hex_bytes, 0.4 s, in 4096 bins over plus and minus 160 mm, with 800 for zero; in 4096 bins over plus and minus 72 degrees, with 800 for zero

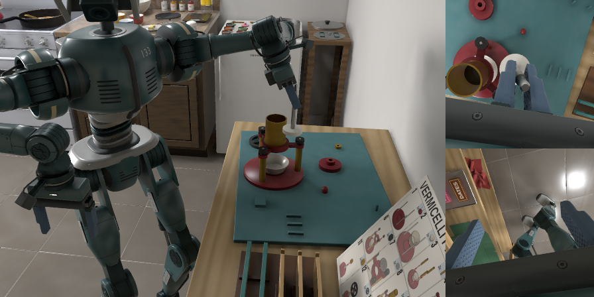R -333 594 689, -1 100 -1, -99 -1 13, 96. L 189 465 1038, 41 91 -2, -3 0 -100, 11. Base. Camera 1608, -1 50 86, 100 1 0

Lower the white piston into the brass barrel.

80080080080080080020C6D063668C82C7FE795FF2800800800
